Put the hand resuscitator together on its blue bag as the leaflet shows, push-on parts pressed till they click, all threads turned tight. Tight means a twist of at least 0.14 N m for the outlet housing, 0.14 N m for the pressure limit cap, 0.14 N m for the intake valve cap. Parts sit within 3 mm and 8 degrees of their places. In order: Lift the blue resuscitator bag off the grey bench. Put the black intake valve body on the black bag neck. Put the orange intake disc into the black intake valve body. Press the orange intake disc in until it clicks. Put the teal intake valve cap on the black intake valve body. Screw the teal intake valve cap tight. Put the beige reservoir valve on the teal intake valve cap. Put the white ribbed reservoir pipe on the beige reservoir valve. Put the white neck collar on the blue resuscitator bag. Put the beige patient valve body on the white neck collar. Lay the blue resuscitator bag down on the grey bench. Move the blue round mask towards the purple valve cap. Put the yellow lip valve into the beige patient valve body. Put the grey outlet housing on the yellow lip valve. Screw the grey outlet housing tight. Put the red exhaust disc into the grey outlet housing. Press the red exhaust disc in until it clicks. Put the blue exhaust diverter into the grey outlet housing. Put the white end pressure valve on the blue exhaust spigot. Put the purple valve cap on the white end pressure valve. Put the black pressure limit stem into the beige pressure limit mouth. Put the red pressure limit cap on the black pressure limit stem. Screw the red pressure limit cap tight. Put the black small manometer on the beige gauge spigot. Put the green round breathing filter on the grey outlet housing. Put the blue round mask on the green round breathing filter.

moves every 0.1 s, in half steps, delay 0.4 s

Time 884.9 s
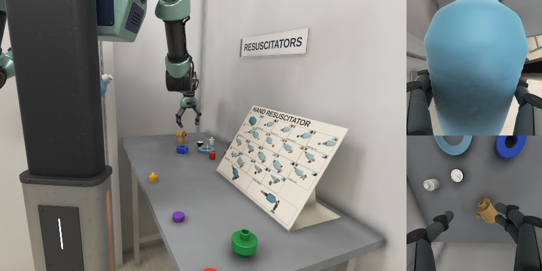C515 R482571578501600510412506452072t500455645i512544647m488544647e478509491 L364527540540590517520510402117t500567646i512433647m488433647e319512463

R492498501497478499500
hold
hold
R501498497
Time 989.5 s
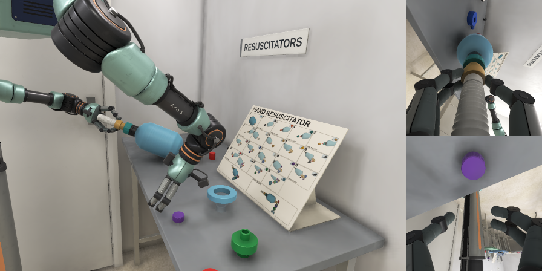C515 R471586399446584503495500400056t500460639i512533632m488533632e452488364 L407561518593532481535407513032t500524645i512475646m488476645e305516471

R579514423497510461500t500508500i500494498m500493499
R594512431498508452500t500501498i500501500m500500501
R605506436497506450500t500499498i500502500m500502500
R603498436495504451500
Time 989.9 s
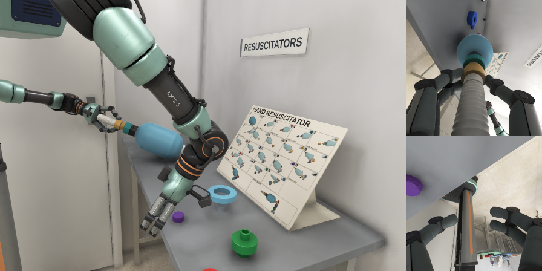C515 R475586375452588502486495401049t500466631i512532631m488532630e455475357 L407561518593532482535407513032t500524645i512475646m488476645e305516471

R584492449496502459500m500502500
R556490461496500472500
R529492481498500484500
R509496495
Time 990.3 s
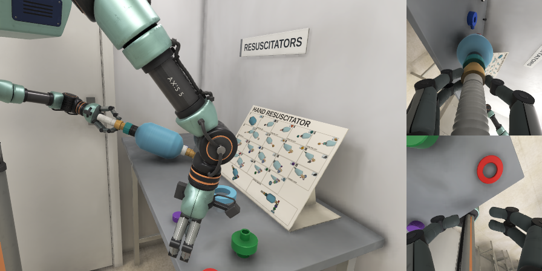C515 R496589361482598502480499402046t500468630i512531630m488531631e457469355 L407561518593532482535407513032t500525645i512475646m488476645e305516471

hold
hold
hold
hold
